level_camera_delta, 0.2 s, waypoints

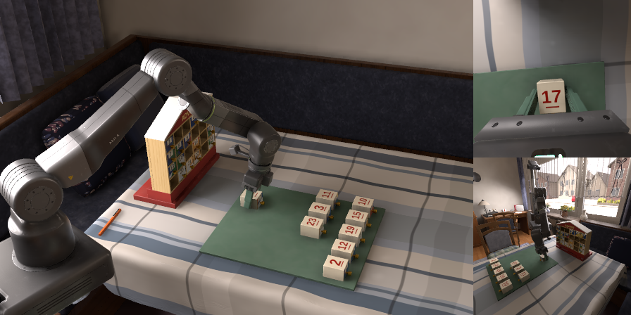R -7 1105 1577, -20 98 9, 40 0 91, 55. Base. Camera 1134, -2 52 85, 100 5 0

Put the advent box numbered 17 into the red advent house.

R505498497506500514500 B500500500
